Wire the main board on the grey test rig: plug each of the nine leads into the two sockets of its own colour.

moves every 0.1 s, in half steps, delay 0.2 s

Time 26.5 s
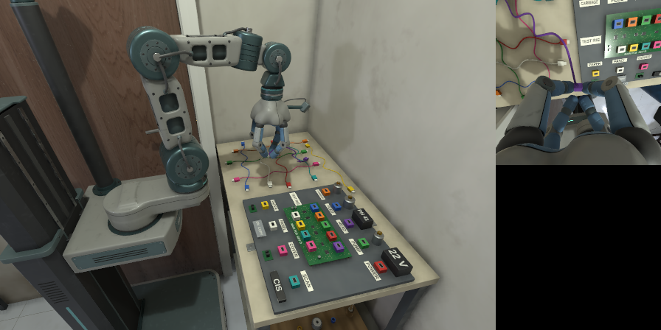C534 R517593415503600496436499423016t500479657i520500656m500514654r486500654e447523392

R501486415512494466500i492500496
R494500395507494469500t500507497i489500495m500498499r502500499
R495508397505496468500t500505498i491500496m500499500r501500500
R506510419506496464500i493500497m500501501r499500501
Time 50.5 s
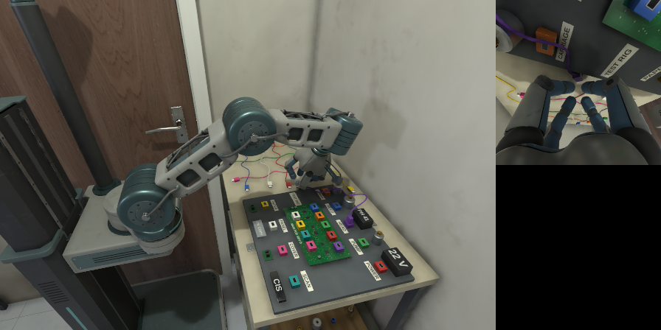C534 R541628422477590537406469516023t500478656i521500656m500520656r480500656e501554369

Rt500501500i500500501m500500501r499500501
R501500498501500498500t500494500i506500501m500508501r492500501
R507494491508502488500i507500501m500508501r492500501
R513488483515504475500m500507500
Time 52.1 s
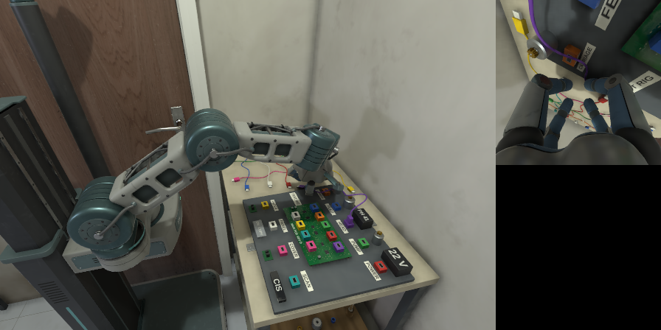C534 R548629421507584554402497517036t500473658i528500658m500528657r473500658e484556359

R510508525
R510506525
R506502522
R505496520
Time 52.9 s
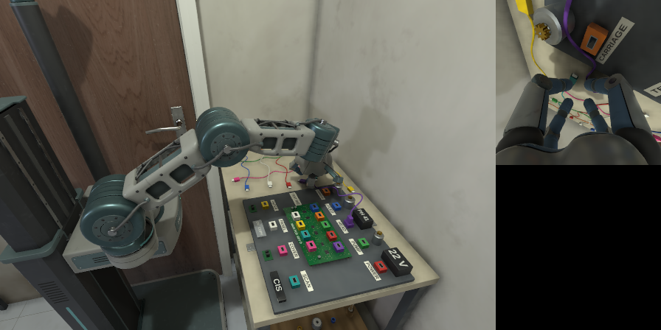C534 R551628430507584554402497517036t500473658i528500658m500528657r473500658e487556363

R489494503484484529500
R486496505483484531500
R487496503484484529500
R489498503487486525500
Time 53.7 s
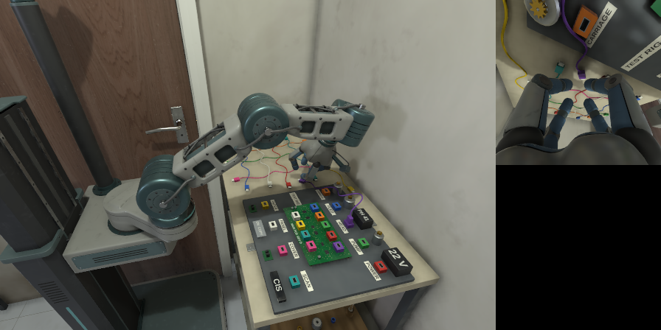C534 R545624429472588537405468504036t500473658i528500658m500528657r473500658e510555378

R500500500
hold
hold
R496512501498488499500
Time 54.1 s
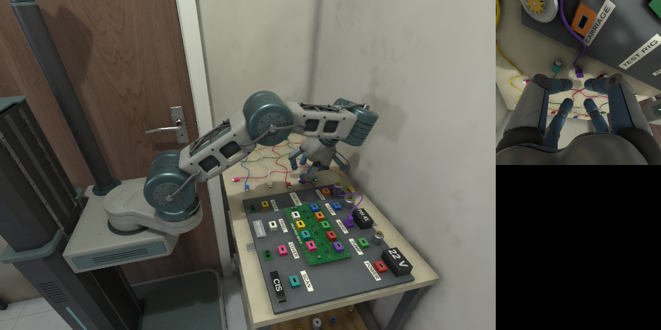C534 R545625429470588536406467503036t500473658i528500658m500528657r473500658e511555379

R493524504497478497500e508512517
R492530506497476497500e502512515
R493526504497482497500e501510511
R498524501e499508504
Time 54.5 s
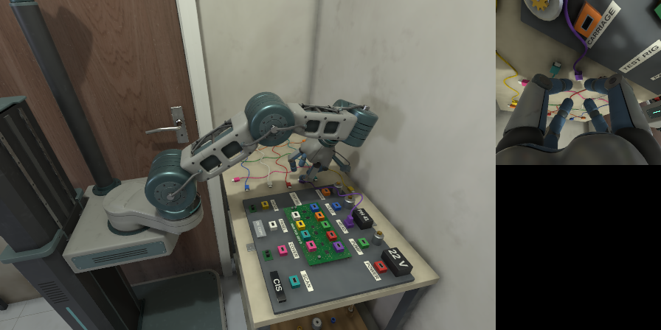C534 R544628430468589532405468494036t500473658i528500658m500528657r473500658e512557382

R500522500t500505500i495500500m500495500r506500500e497506497
R501516498e497504495
R500510500t500505500i495500500r506500500
Rt500501500i499500500m500499500r502500500
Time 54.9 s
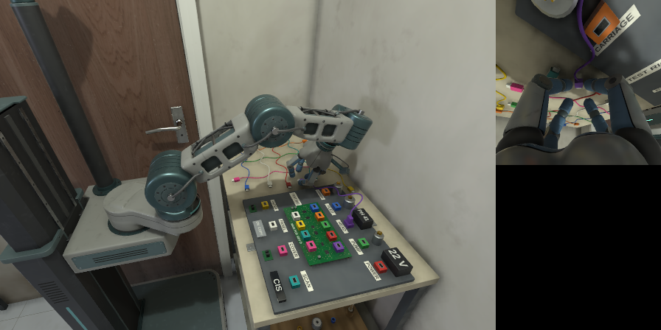C534 R543633430467590529406469489032t500475658i526500657m500526657r475500658e512559382

R499506502t500502499i497500499m500496499r505500498
hold
R499508502t500503499i496500499m500496498
hold
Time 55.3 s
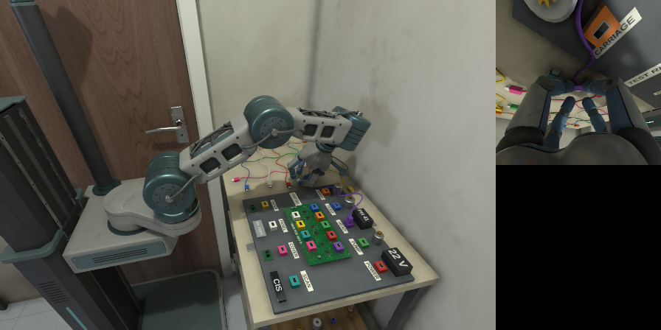C534 R543634429468590529405469489024t500479657i522500657m500522657r480500657e511559381

hold
R499506502
R499504502
R499502502
hold
R499500502
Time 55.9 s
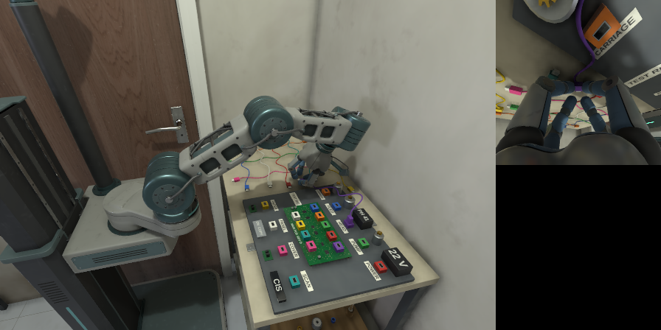C534 R543634430468590529405469489021t500479657i521500657m500519655r483500656e511559381

R499496502
R499494502
R500490500
R501486498
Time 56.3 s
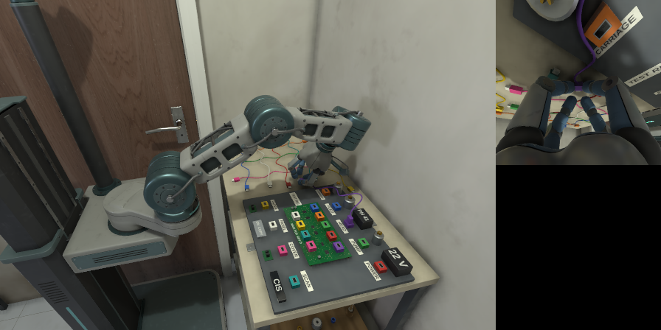C534 R543633430467590529406469489021t500479657i522500657m500519655r483500656e511558382

R501484498
R498482499e498480508
R498482499e494478507
R499488502
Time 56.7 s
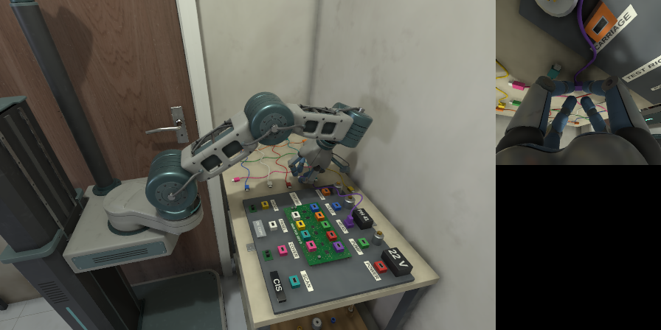C534 R543630430467590529406469489021t500479657i522500657m500519655r483500656e511556383

hold
R500500500
hold
hold
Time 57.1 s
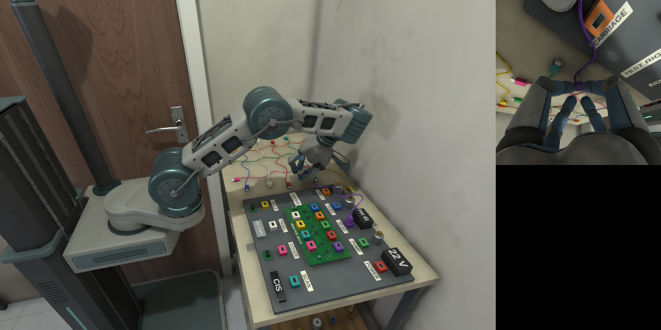C534 R543628430467590529406469489021t500479657i522500657m500519655r483500656e511554383

R498488499487524496500e462464494
R493476496474550491500e424440483
R488468490471562486500e408436481
R491468489471564484500
R494470492476564483500
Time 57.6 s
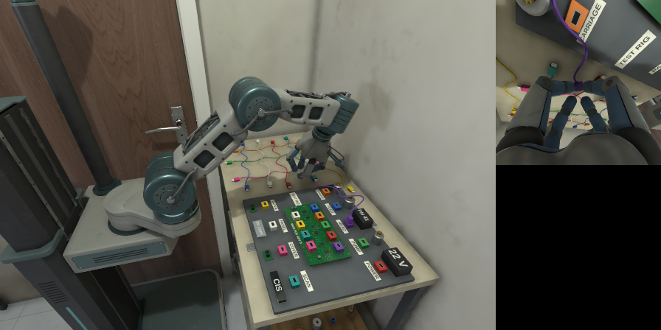C534 R542625429480595524405475521021t500479657i522500657m500519655r483500656e499545381

R492470492478564482500
R493470488483566481500
R495472488485566479500
R495482488488566476500
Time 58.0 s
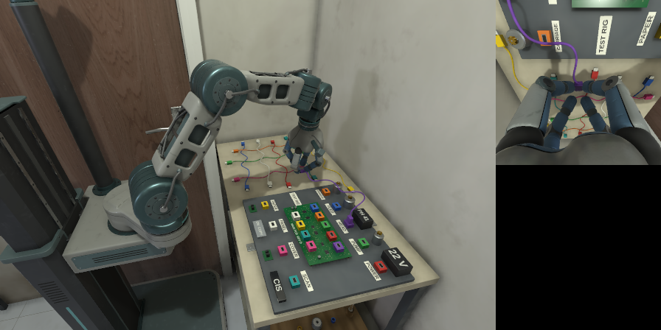C534 R542619426501599513424492564021t500479657i522500657m500519655r483500656e483536380

R495494486491566473500
R494510486495566472500
R494520486500564471500
R494526486502564469500
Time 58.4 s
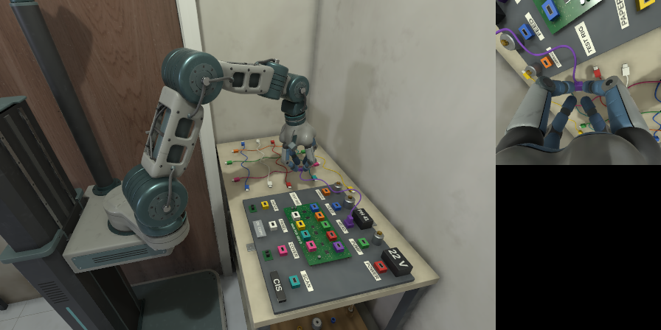C534 R541618422525597501468507595021t500479657i522500657m500519655r483500656e472531380

R492528483505564468500
R490528483510560465500e475510516
R490526483512558464500
R489526480516558463500
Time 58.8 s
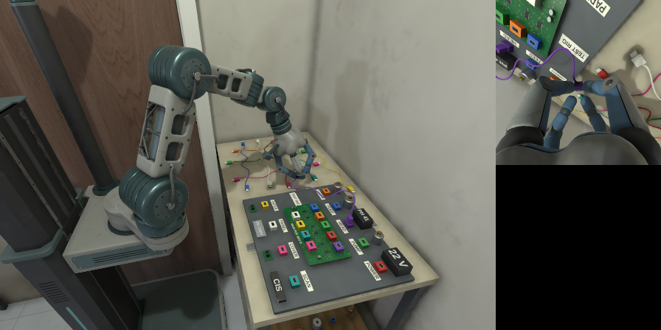C534 R540623419546588490514504599021t500479657i522500657m500519655r483500656e466531383

R490526485516552463500
R492526490511532476500
R495524496505512491500
R501522498
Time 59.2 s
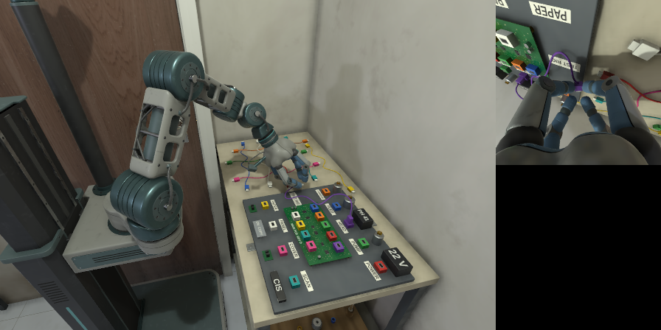C534 R538628415559579483542488590021t500479657i522500657m500519655r483500656e463533388

R500516500
Rt500501500i495500498
hold
hold
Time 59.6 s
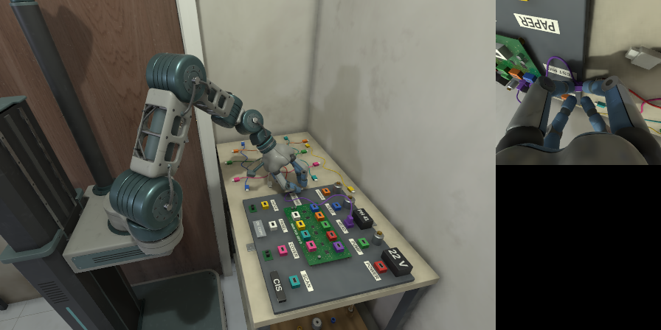C534 R539631415559579483543488590021t500479657i521500657m500519655r483500656e464534389

R498508501503496490500i499500499
R495512503504492478500t500501499i501500500
R493512502503490474500m500499500
R493512502505490474500
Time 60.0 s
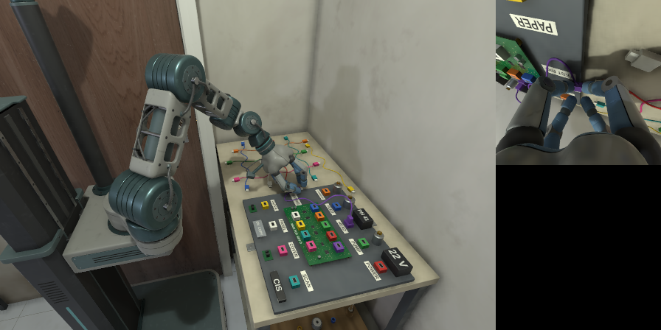C534 R538631416565575485539484591021t500478657i521500656m500519655r483500656e462535390

R496516501505492481500
R498518501503496490500t500499501i502500501m500504502r497500501
R499516504501498496500t500501500i497500499m500500501r502500499
R499512504t500502500i496500499m500498500r503500499
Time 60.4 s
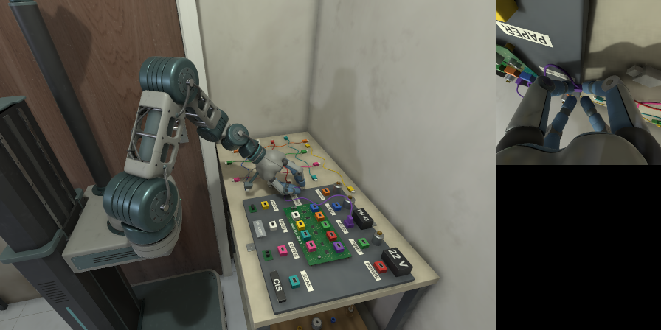C534 R538632415576565490532476592020t500479656i521500656m500519656r482500656e460537392

R501504504
R501496504
R501486502t500502499i496500498m500499499
R500478500t500502499i496500498m500500499
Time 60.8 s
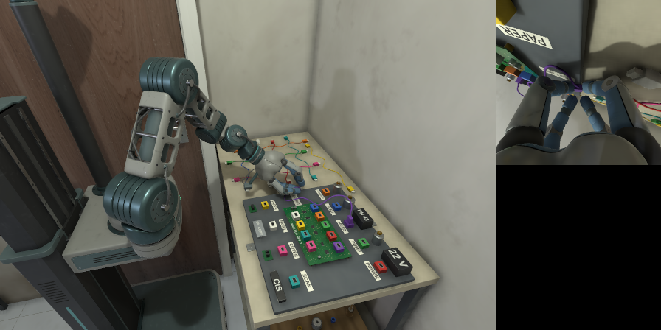C534 R538631416576564491531476592019t500479657i522500657m500517656r485500655e459536391

R501476498t500501499i497500498m500501500r499500500
R500480500i497500499
R500488500
hold
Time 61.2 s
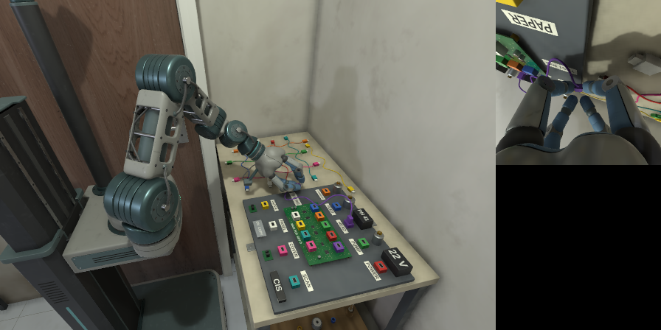C534 R538627416576565491531476592020t500478657i522500657m500517655r485500655e458534389

R501498498
hold
hold
hold
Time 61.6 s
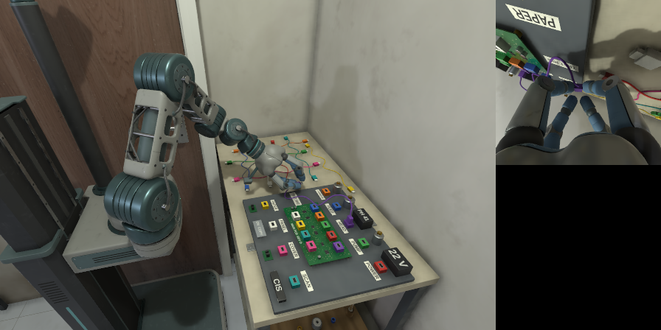C534 R538626416576564491531476592020t500478657i522500657m500518655r484500655e458534388

R499502502t500504499i494500497m500498499r503500499
Rt500504498i492500496m500497498r504500498
Rt500504498m500496498
Rt500504498i492500497r503500499
hold
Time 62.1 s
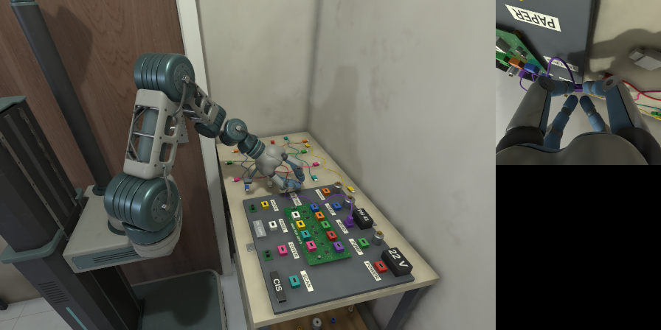C534 R538627416576564491531476592016t500479656i521500656m500515654r488500654e458534388

hold
R504480495505504512500
R506460487514510523500
R509446474526520518500t500505499m500499500r501500500
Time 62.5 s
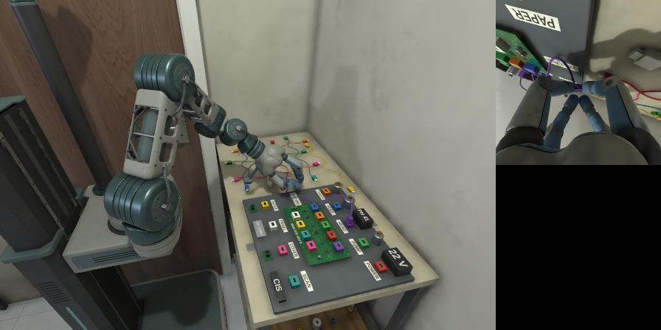C534 R538625416574567491533476591016t500479656i521500657m500514654r489500654e458533387

R508440463536532506500
R509428453544544500500t500504499
R509420444550550499500i491500496r501500499
R508420440554554500500t500506497i489500495m500497498r503500498
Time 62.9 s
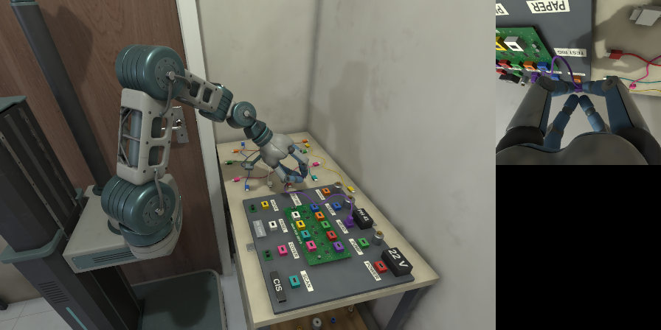C534 R539613409567574493553458574015t500480657i521500657m500514654r489500654e454527373

R508426440554556500500t500507496i487500494m500495497r505500497
R508448440553558502500t500508496i486500494m500493497r506500497
R508474440553558502500t500509496i484500492m500492496r507500496
R506494440551558502500t500510495i482500491m500491495r508500495
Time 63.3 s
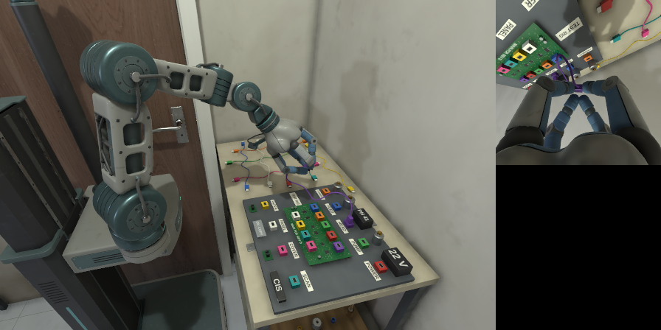C534 R541598396564577497575439526012t500481656i521500657m500512653r491500653e446524360

R504502441551558504500
R503504445551558504500
R505504445551560504500
R502506447550560506500
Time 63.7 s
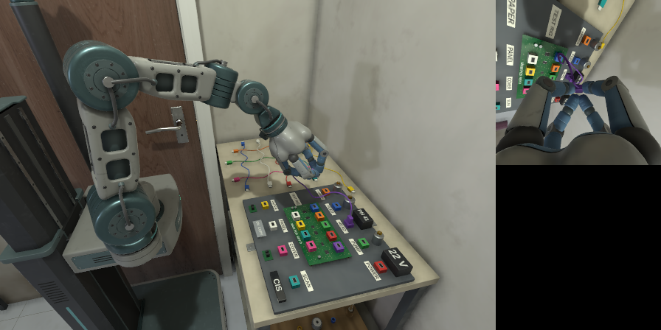C534 R542598383560580500574444463011t500481656i521500657m500511653r491500652e442523354

R502506449550560506500
R502506449548562505500
R503506451548562507500
R503512451548562507500
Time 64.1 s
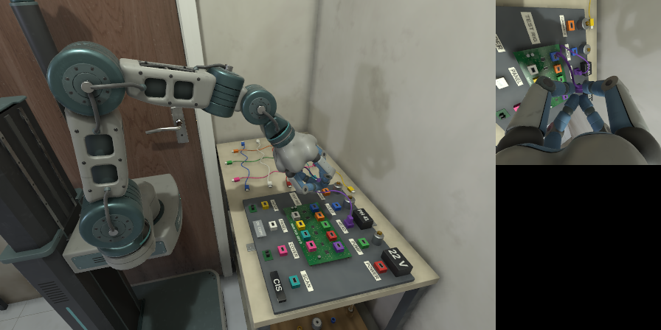C534 R543599373557582502553465423011t500481656i521500657m500511653r491500652e440523351

R503518453548562507500e502510484
R503536453547562509500e511516484
R502554455545564508500
R505566458545564510500
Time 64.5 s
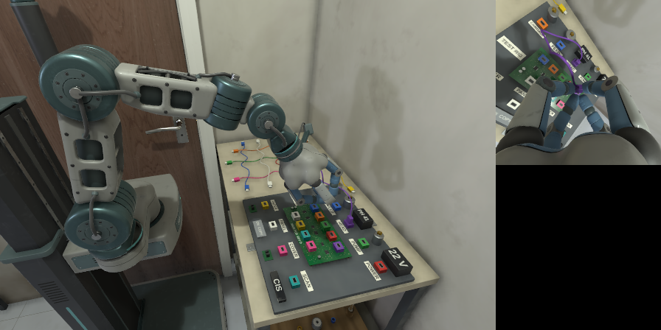C534 R544605362553585506507503400011t500481656i521500657m500511653r491500652e441525348

R505570458545564510500
R505564460541560509500
R503556466535552508500
R503534480521532506500
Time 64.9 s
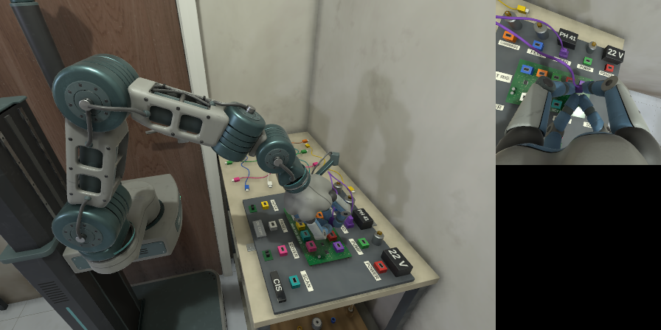C534 R545617354550586509467528410011t500481656i521500657m500511653r491500652e448528345

R500512492508512502500
Rt500507497i485501492m500495497r505500497
R499498502t500503499i490501495m500501500r499500500
Rt500502500i492501497m500503502r497500502
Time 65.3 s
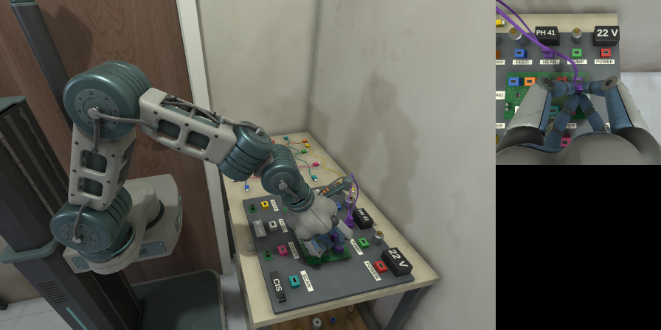C534 R545622352549587510454536419011t500481656i521500657m500511653r491500652e451529344

Rm500502501
Ri492501497r499500501
Rt500504498i492501496
hold
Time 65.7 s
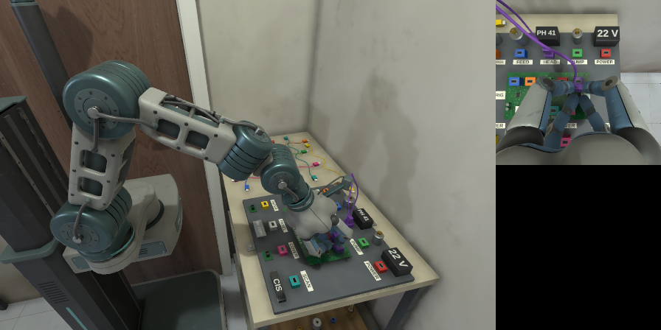C534 R545622352549587510454535419016t500479657i521500657m500514654r489500654e451529344

R506502502
R516506502500498500500
R524508503500496500500
R524510503501496498500
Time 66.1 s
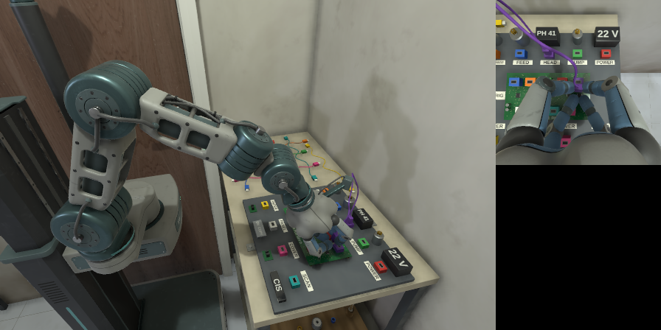C534 R547622352549587510454535418016t500479657i521500657m500514654r489500654e452530344

R516510502
R510506503501498498500
R504506501
R500508500
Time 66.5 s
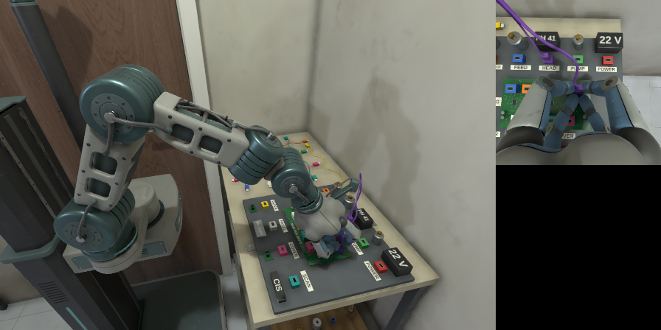C534 R550624353549586512456536417016t500479657i521500657m500514654r489500654e456531344

R500508500
R500506500
R500506500
R500506500
